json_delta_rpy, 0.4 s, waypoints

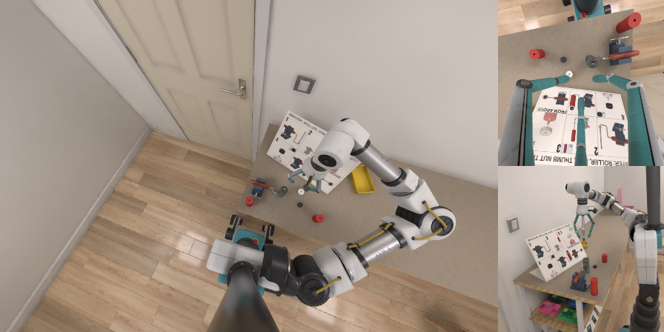R 398 -154 257, 0 0 -100, 70 72 0, 54, tips 0 -33 199, 29 17 199, -29 17 199. Base. Camera 149 7 943, 35 10 -93, 26 -97 -1

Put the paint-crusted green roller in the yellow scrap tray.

{"arm": {"position": {"x": -19.4, "y": 45.9, "z": -117.0}, "rotation": {"roll": 0.0, "pitch": 0.2, "yaw": 5.3}, "thumb": {"thumb_x": 0.0, "thumb_y": 0.5, "thumb_z": 0.0}, "index": {"index_x": 0.1, "index_y": 0.0, "index_z": -0.1}, "middle": {"middle_x": 0.2, "middle_y": 0.0, "middle_z": 0.0}}, "base": {"forward": 0.1, "left": 0.0, "turn_left": 0.0}}
